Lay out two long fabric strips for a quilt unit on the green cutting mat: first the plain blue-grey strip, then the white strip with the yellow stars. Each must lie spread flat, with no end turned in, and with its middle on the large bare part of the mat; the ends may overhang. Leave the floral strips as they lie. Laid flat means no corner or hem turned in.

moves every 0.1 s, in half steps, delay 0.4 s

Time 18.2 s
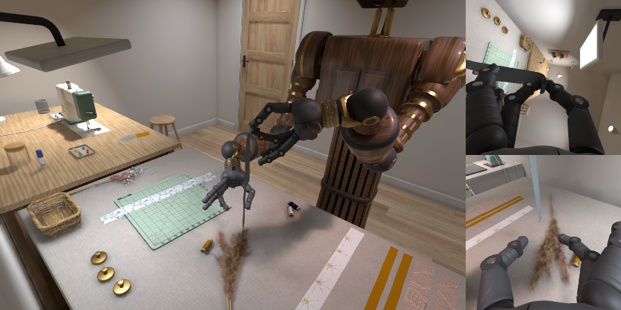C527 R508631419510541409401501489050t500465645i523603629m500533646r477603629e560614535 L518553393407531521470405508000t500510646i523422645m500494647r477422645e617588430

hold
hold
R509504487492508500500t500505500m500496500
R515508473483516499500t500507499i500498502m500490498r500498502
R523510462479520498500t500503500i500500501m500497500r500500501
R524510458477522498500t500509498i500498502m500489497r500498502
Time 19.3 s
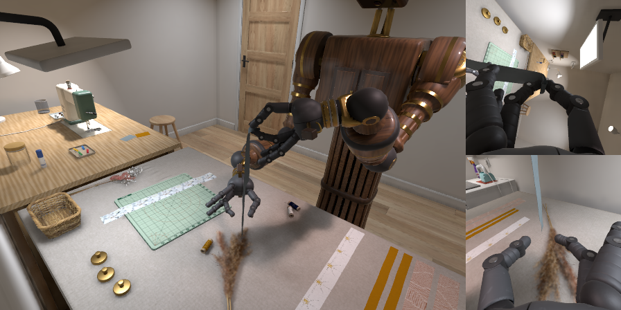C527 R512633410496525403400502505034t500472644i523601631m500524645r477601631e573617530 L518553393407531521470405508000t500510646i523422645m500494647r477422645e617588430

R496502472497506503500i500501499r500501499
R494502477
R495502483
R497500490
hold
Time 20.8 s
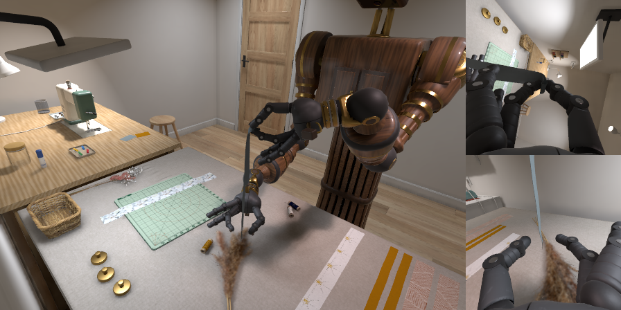C527 R512635397480514403402500520041t500470645i523602629m500528646r477602629e577615520 L518553393407531521470405508000t500510646i523422645m500494647r477422645e617588430

R501498498t500504500m500496500
Rt500504500m500496500
Rt500504500m500496500
R500500500t500504500m500496500
Rt500504500m500496500
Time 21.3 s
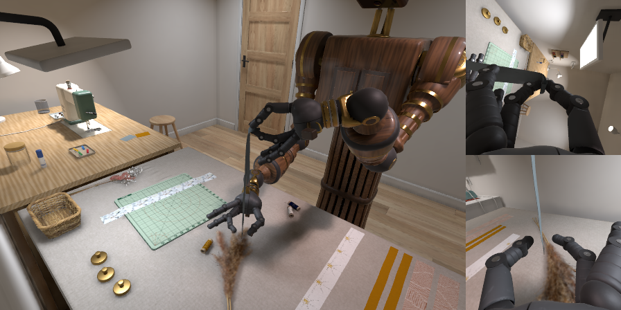C527 R512635396480514403402500520028t500475645i523602629m500521646r477602629e577614519 L518553393407531521470405508000t500510646i523422645m500494647r477422645e617588430

Rt500504500m500496500
Rt500504500m500496500
Rt500504500m500496500
Rt500504500m500496500
Rt500504500m500495500
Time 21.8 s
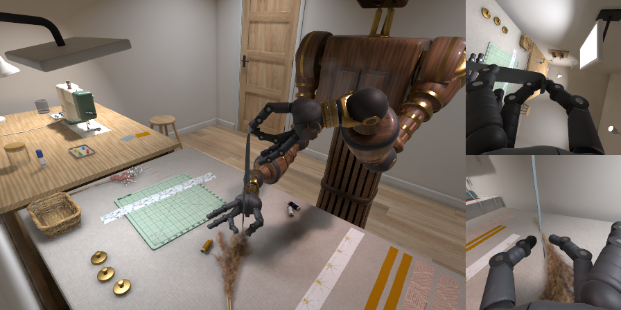C527 R512635396480514403402500520017t500481645i523602629m500516646r477602629e577614519 L518553393407531521470405508000t500510646i523422645m500494647r477422645e617588430

Rt500504500m500495500
Rt500504500m500495500
Rt500504500m500495500
Rt500504500
Rt500504500m500495500
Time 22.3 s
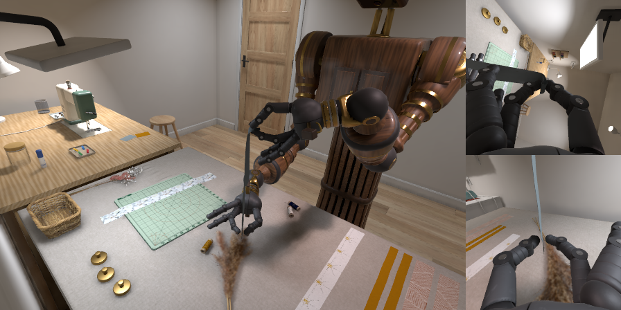C527 R512635396480514403402500520006t500486645i523602629m500510646r477602629e577614519 L518553393407531521470405508000t500510646i523422645m500494647r477422645e617588430

Rt500505500m500494500
Rt500506500
Rt500503499m500496498
Rt500508497i500499501m500488495r500499501
R500498500t500512495i500494505m500482491r500494505
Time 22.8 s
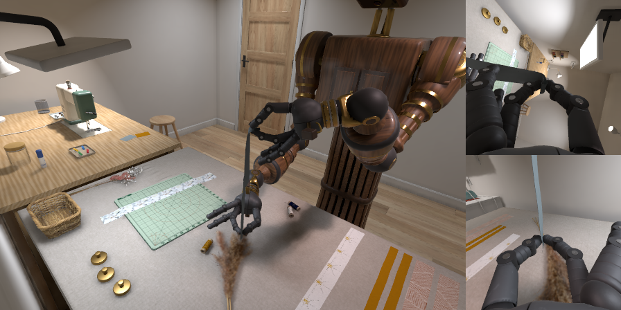C527 R512635396480514403402500520000t500489646i523602629m500505648r477602629e577614519 L518553393407531521470405508000t500510646i523422645m500494647r477422645e617588430

R493486506500498506500t500514494m500478489 L499502496499502498500
R483468513500496515500i500494505r500494505 L498506492
R472452520501494525500i500494505r500494505 L497508488498504499500
R466442526503494532500i500493505r500494505 L494510485497504497500
R463434531504494538500t500513494i500493505r500493505 L493512483497506497500
R462426534506494544500i500494504 L493514483499506498500
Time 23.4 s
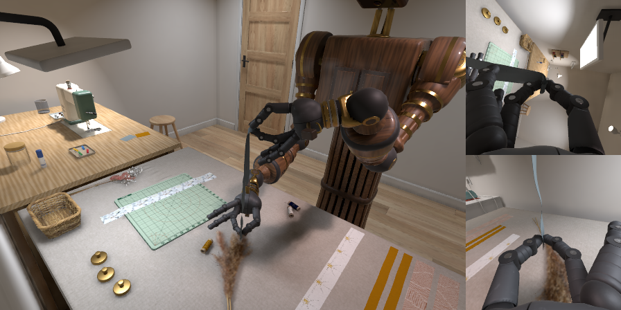C527 R511633397481513403402497519000t500491646i523598633m500506649r477598633e576615520 L517554393408532522469405509000t500510646i523422645m500494647r477422645e617588429

R460422534509494547500i500494504 L493516481499506498500
R457420533512496551500m500477488r500497502 L493516481497506497500
R449414533513498554500r500497502 L493516481498506499500
R443408535514502556500 L491516484499506498500
R439402534514506558500 L491518484499506498500
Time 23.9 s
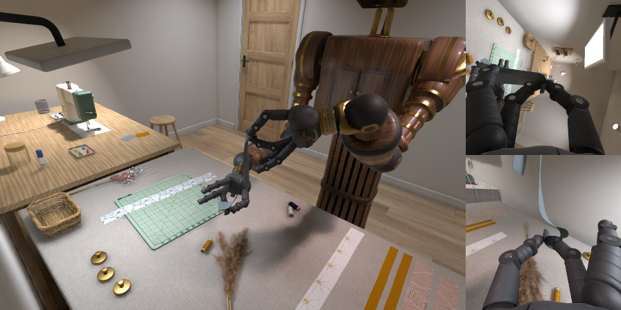C527 R501615405482512402408462512000t500491646i523589640m500506649r477589640e567615527 L515557388410534526468406512000t500510646i523422645m500494647r477422645e618584424

R436394530513508561500 L491516484500506500500
R443390520512512559500 L490520486502504499500
R453390509511514553500 L489520489502504499500
R465386495509514547500 L489522489
R479384483506514542500 L487524489
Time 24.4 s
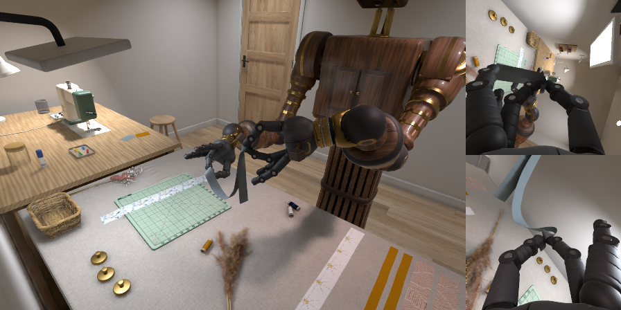C527 R486590414474514405441419505000t500491646i523585642m500506649r477586642e552611531 L513562384412536531467407515000t500510646i523422645m500494647r477422645e618580419

R489384476502514537500 L485526490502500501500
R496384472501514533500 L485526492
R500392469502516529500 L485526492502498499500
R502402470503516524500 L483526492502496499500
R506416471503514520500 L484526494502496499500
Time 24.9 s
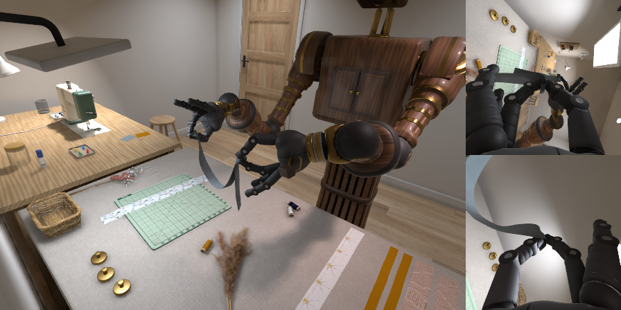C527 R475559414457506410484401501000t500491646i523585642m500506649r477586642e545604519 L509568381413536534467407515000t500510646i523422645m500494647r477422645e617578417

R508428475505514517500 L486526496502496499500
R510438476504512513500 L486522496500494500500
R512444478503512512500 L489520497
R512454482505510509500 L491516498500496500500
R509464487504506505500 L493512498
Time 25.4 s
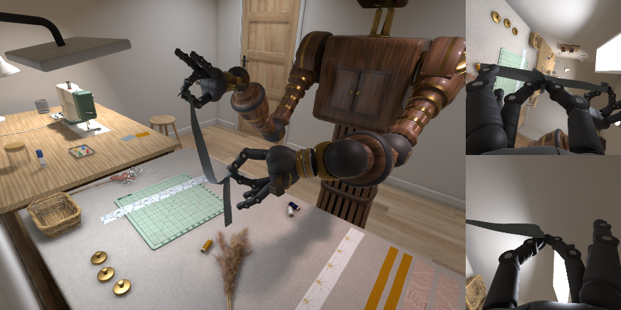C527 R475532406445497416508400498000t500491646i523585642m500506649r477586642e547595498 L505576378412535533467406512000t500510646i523422645m500494647r477422645e616576417

R506476492501504504500 L496508499500498500500
hold
hold
hold
L500500500
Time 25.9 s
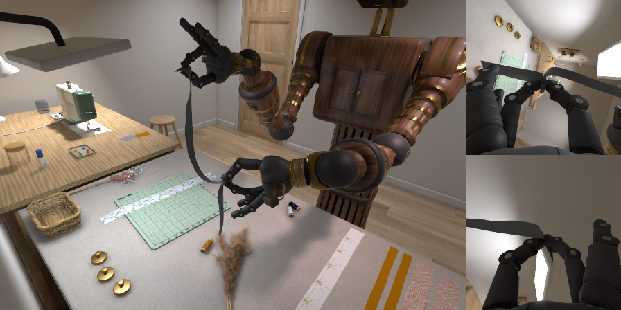C527 R478520401438495421516401494000t500491646i523585642m500506649r477586642e551588487 L502581377411535530467406511000t500510646i523422645m500494647r477422645e615576418

hold
hold
R500498500499502498500 L502498499t500491495i500494497m500514491r500495497
R500494500498506499500 L504498499500498500500t500509499i500484491m500493498r500486492
R499492496496508499500 L508498498t500523499i500484491m500476499r500477485
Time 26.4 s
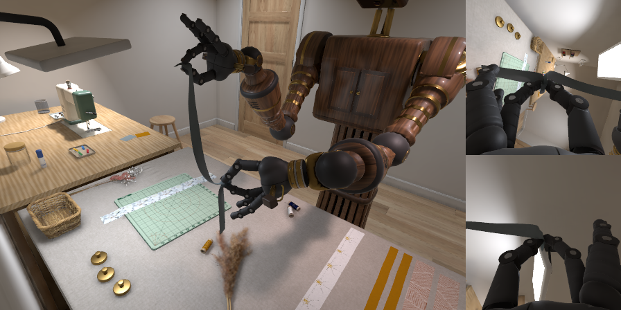C527 R478519401438495422516402494000t500491646i523585642m500506649r477586642e551588487 L502581377411535530467406511000t500510646i523422645m500494647r477422645e615576418

R498494492495510497500 L510500499500498500500t500526500i500483489m500472500
R493494490496512495500 L512500499502498499500t500519500i500487491m500478501
R490494486496512495500 L512498499502498499500m500490500r500495496
R486496479497514497500 L515498496500498500500
R482498474499516496500 L519500495499496498500
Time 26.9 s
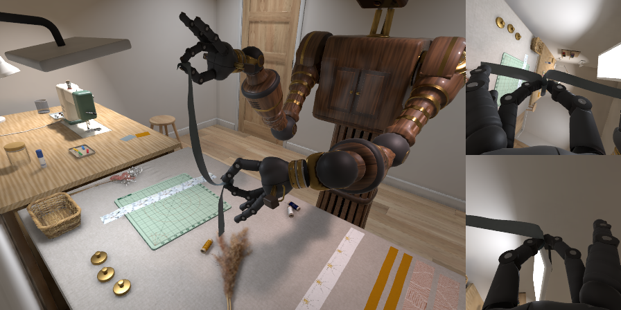C527 R477518400434494425515401495000t500491646i523585642m500506649r477586642e554587484 L503581377411535529467406510021t500521645i523408637m500482646r477405635e616577418

R478500467501516496500 L525500493i500498498
R473500462501516498500 L530498489500498500500
R470504459504516499500 L536500488501498498500
R469508457504516499500 L540498489501496498500
R467512457504516499500 L544498488499496496500
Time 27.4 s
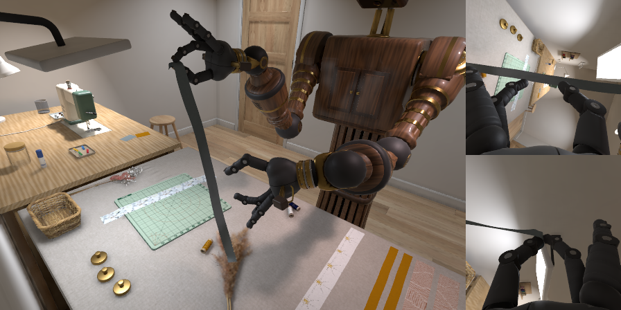C527 R473517395425495434510401496000t500491646i523585642m500506649r477586642e556581478 L507581376411536527465407509050t500535645i523399631m500467646r477397629e619581419

R467514457504514501500 L548500485
R470516459506512500500 L550498484499498496500
R470518461506512500500 L551498484498496494500
R474518468506512500500 L550496484497496497500
R478518473506510498500 L548498487497498497500
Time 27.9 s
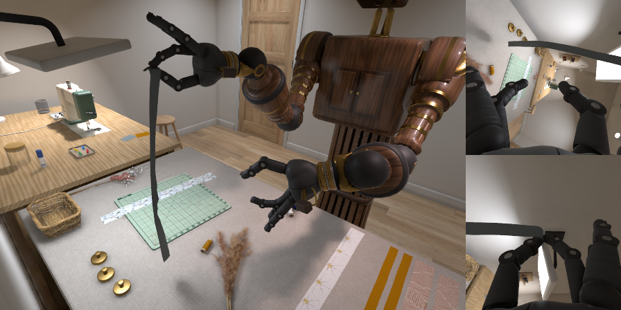C527 R463520383416498446508401491000t500491646i523585642m500506649r477586642e552569472 L518581372411538524463408508051t500535645i523399631m500467646r477397629e626587417

R483516476504508499500 L546498487496498495500
R486514481504508501500 L542500488496498495500
R492512488504508501500 L538498487498496494500
R496510493502508499500 L535498490499498496500
R497508497500506500500 L529500492497498497500
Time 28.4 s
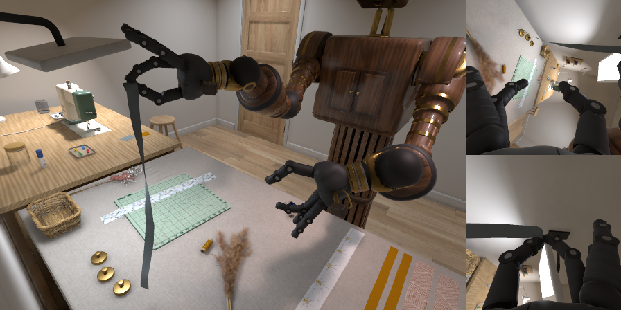C527 R456525374410501456506401485000t500491646i523585642m500506649r477586642e548556468 L531581367412542520459409509051t500535645i523399631m500467646r477397629e635591415

R499504498500506500500 L519500495
R500502500 L510498497499500498500
L504498499
hold
hold
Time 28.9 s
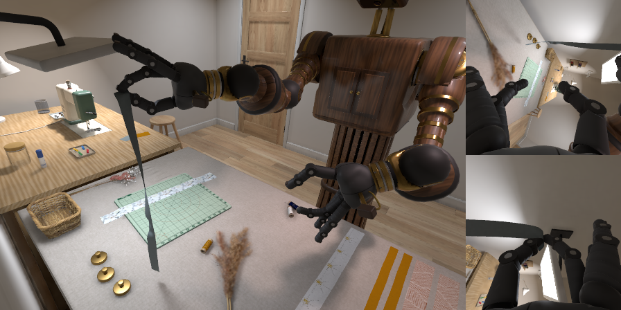C527 R454528371407501462506402482000t500491646i523585642m500506649r477586642e547549466 L541581364413546517455411510051t500535645i523399631m500467646r477397629e641593413

hold
hold
L501498502
hold
L501498502
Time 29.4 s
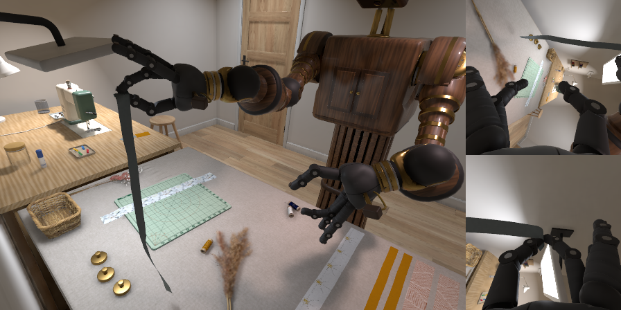C527 R454528371407501463505402482000t500491646i523585642m500506649r477586642e547549466 L542581364413547517454412510051t500535645i523399631m500467646r477397629e641593413

hold
hold
hold
hold
hold
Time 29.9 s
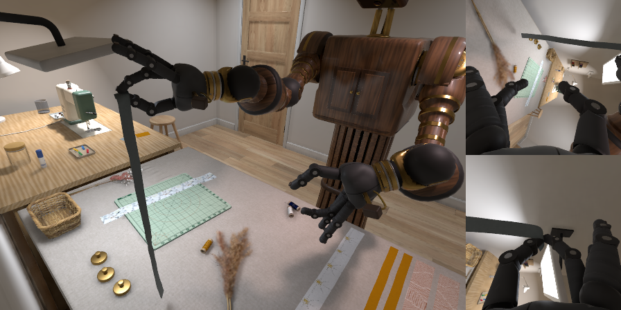C527 R454528371407501463505402482000t500491646i523585642m500506649r477586642e547549466 L542581364413547517454412510051t500535645i523399631m500467646r477397629e641593413

hold
hold
hold
hold
hold
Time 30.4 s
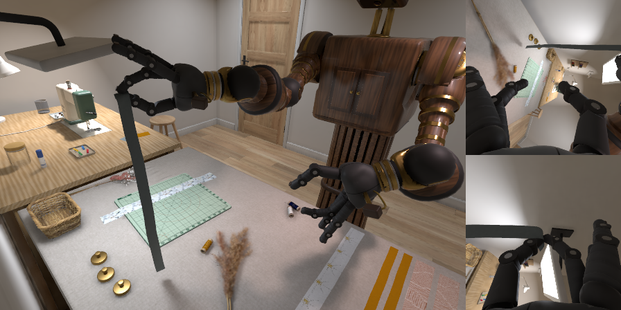C527 R454528371407501463505402482000t500491646i523585642m500506649r477586642e547549466 L542581364413547517454412510051t500535645i523399631m500467646r477397629e641593413

hold
hold
hold
hold
hold
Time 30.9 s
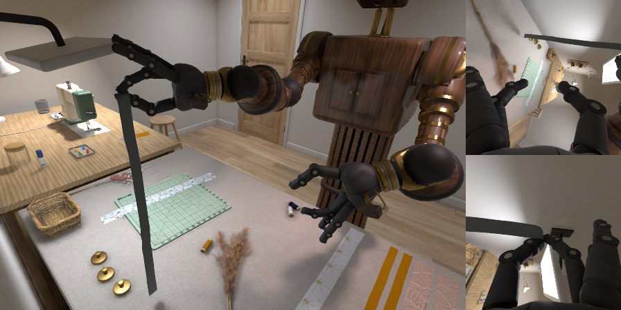C527 R454528371407501463505402482000t500491646i523585642m500506649r477586642e547549466 L542581364413547517454412510051t500535645i523399631m500467646r477397629e641593413

hold
hold
hold
hold
hold
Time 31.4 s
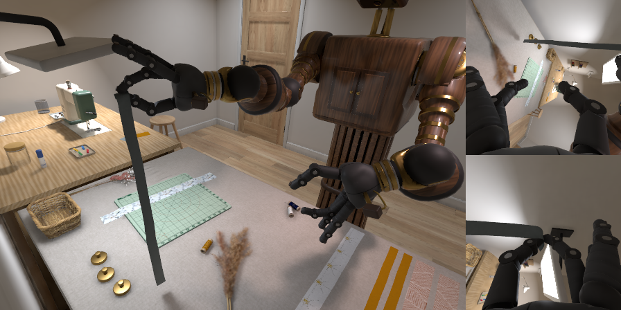C527 R454528371407501463505402482000t500491646i523585642m500506649r477586642e547549466 L542581364413547517454412510051t500535645i523399631m500467646r477397629e641593413

hold
hold
hold
hold
hold
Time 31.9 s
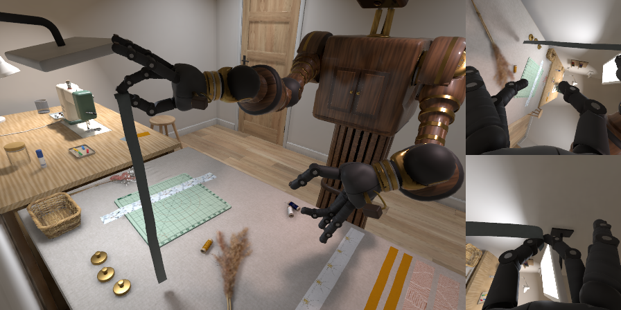C527 R454528371407501463505402482000t500491646i523585642m500506649r477586642e547549466 L542581364413547517454412510051t500535645i523399631m500467646r477397629e641593413

hold
hold
hold
hold
hold
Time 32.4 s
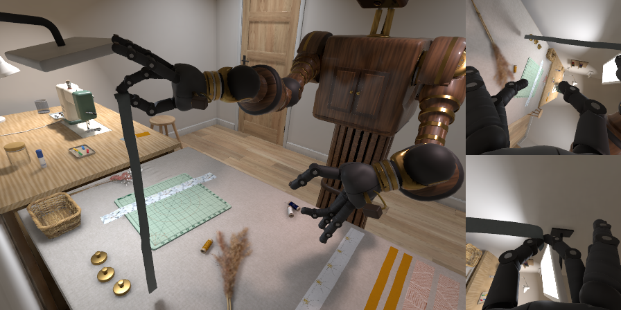C527 R454528371407501463505402482000t500491646i523585642m500506649r477586642e547549466 L542581364413547517454412510051t500535645i523399631m500467646r477397629e641593413

hold
hold
hold
hold
hold
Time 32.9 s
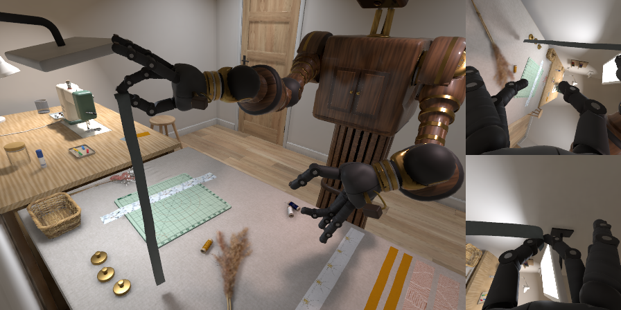C527 R454528371407501463505402482000t500491646i523585642m500506649r477586642e547549466 L542581364413547517454412510051t500535645i523399631m500467646r477397629e641593413

hold
hold
hold
hold
hold
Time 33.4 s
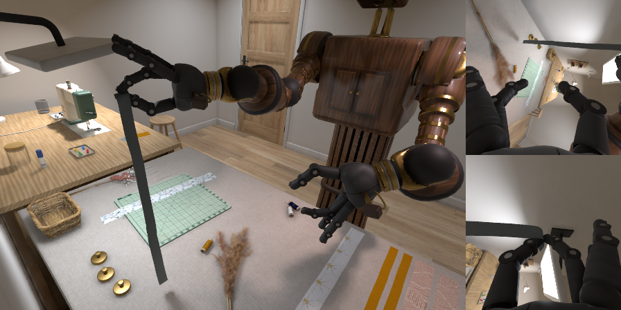C527 R454528371407501463505402482000t500491646i523585642m500506649r477586642e547549466 L542581364413547517454412510051t500535645i523399631m500467646r477397629e641593413

hold
hold
R498506509500502500500 L506506500493502498500
R495512520502506499500 L513514503486504496500
R493518527501508498500 L518520503481506493500
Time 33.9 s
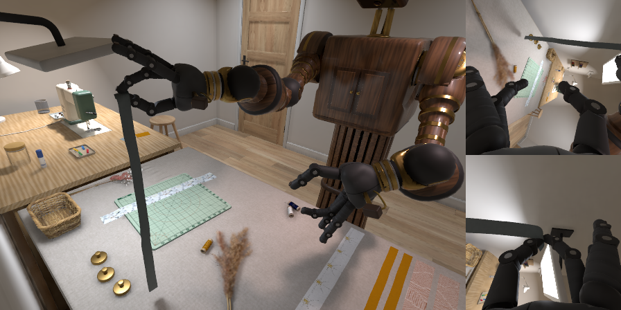C527 R454528371407501463505402482000t500491646i523585642m500506649r477586642e547549466 L542581364413547517454412510051t500535645i523399631m500467646r477397629e641593413

R492522531499508498500 L520524505477508492500
R491524536499508498500 L522526506470510490500
R492528538501508496500 L524528506468512488500
R492534540501508496500 L525530508466514489500
R492542544499508496500 L527530507463514487500
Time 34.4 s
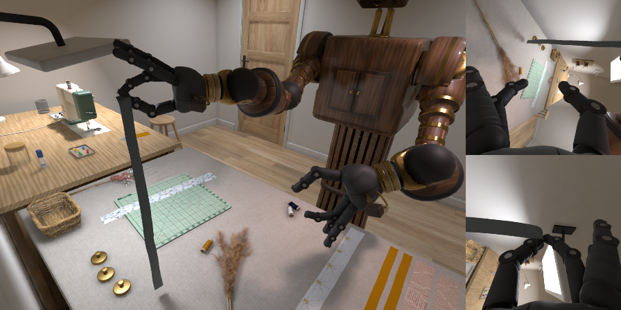C527 R453532376406503467504402482000t500491646i523585642m500506649r477586642e548554467 L545584364416552514452415522051t500535645i523399631m500467646r477397629e643595414

R489552549500508494500 L527532507463516486500
R486558554500508494500 L527532507465518485500
R485564558500506494500 L529536508464518483500
R484570563502506491500 L529536508464518483500
R483576571502508491500 L528536511464520483500
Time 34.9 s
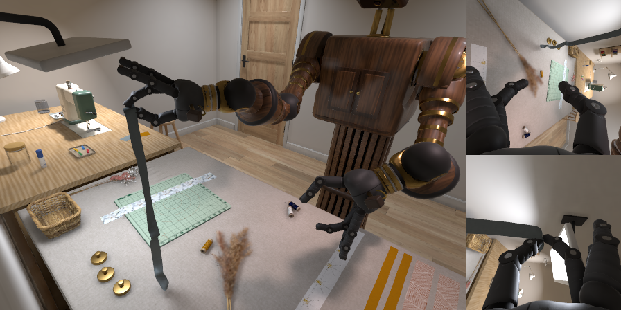C527 R450542387404506474498402482000t500491646i523585642m500506649r477586642e549567472 L552593365423564505448433553051t500535645i523399631m500467646r477397629e645599419

R481584580502510491500 L528536511466522483500
R477594588503510489500 L526536511467524480500
R475600594505510488500 L526536511469524480500
R475606603507510490500 L525536514472524481500
R473610605507508490500 L523538516474526480500
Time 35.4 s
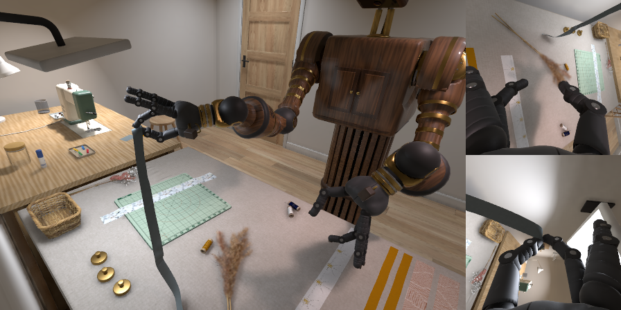C527 R446562405403514480490402481000t500491646i523585642m500506649r477586642e550583483 L560603367433574494453464581051t500535645i523399631m500467646r477397629e648605426

R473608605507508490500 L523538516475528478500
R475606605507508490500 L524540518477528477500
R476600598507506490500 L524544520479528477500
R478594591507504488500 L525546522483528478500
R478586585505502488500 L527548523485530477500
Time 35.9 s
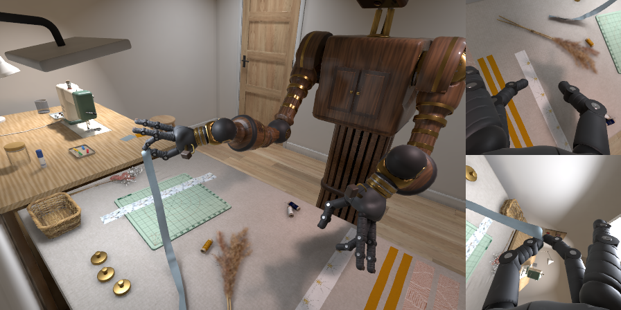C527 R439591432404525489478405477000t500491646i523585642m500506649r477586642e549600503 L567614371446583487471496596051t500535645i523399631m500467646r477397629e648609435

R479582581505502488500 L527550523487532475500
R480582578505502488500 L528552525491532474500
R482580576503502489500 L528552525493532475500
R483576573503502489500 L528552525495532476500
R483572571503500489500 L528550525495532476500
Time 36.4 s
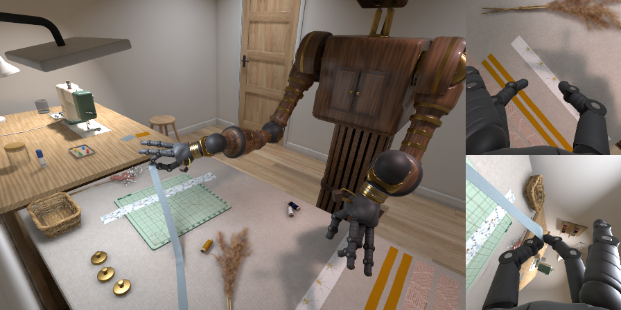C527 R433617458407536494467410472000t500491646i523585642m500506649r477586642e546607524 L575627376460591485501517599051t500535645i523399631m500467646r477397629e648612444

R483566567503500489500 L528550525498532478500
R485560564501502489500 L525546524498530480500
R486550560500502492500 L523544523500528479500
R487544556500502494500 L522542521501526481500
R487536549501502496500 L520536519502524485500
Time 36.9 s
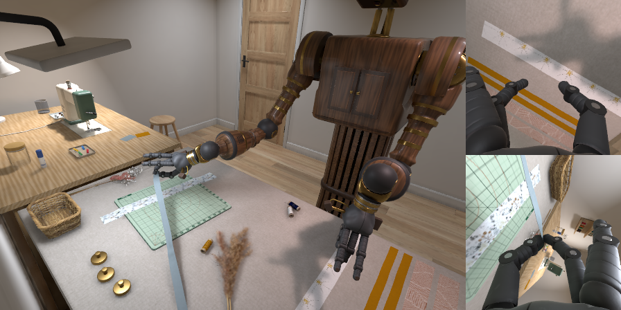C527 R428639478411545497458415470000t500491646i523585642m500506649r477586642e543608539 L583642383478597489535519592051t500535645i523399631m500467646r477397629e649614451

R488528547501502496500 L517532518503522487500
R488524547501502496500 L516524512501518489500
R490522544 L511518509502512491500
R490518540501502498500 L506510507501506496500
R491516536501502498500
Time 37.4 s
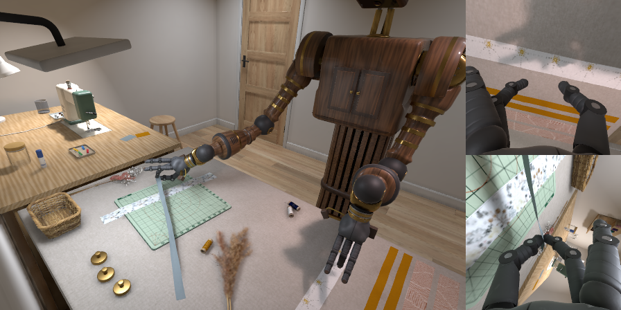C527 R424652494414551499452418470000t500491646i523585642m500506649r477586642e541607548 L589653389492599493560510579051t500535645i523399631m500467646r477397629e649614456

R494512529 L500500500500500500500
R496510524
R497504513
hold
L502498499
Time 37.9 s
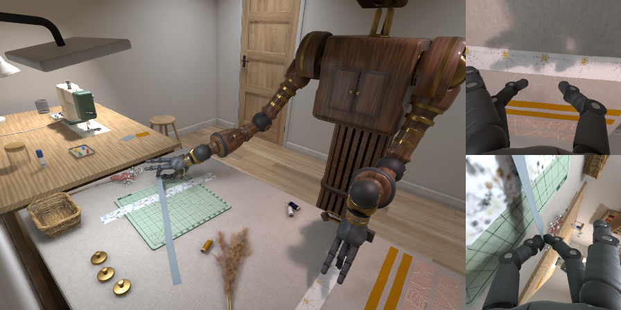C527 R422657505415553501449419470000t500491646i523585642m500506649r477586642e539605553 L591657391497600494566506574051t500535645i523399631m500467646r477397629e649615457

hold
hold
hold
Rt500509495i500502499m500481490r500502499
R499498502498500499500t500495498i500508495m500499495r500507495
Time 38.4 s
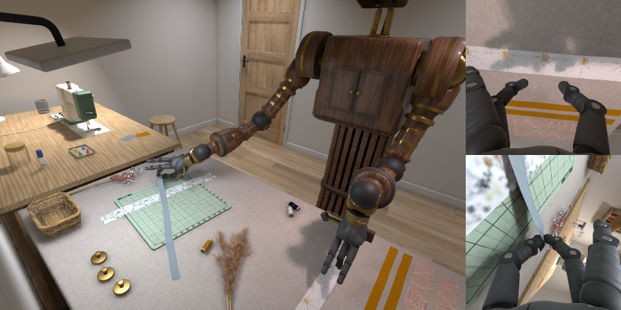C527 R421658507415553501449419470000t500491646i523585642m500506649r477586642e539605554 L591657391497600495566506575051t500535645i523399631m500467646r477397629e649615457

R499496504t500480500i500512491m500519498r500514489
R500494508498500499500t500475500m500527498
R500494515496502499500t500478500m500526500r500512491
R498494523i500506496m500514500
R498496530498504499500t500494500
R497494534497504497500
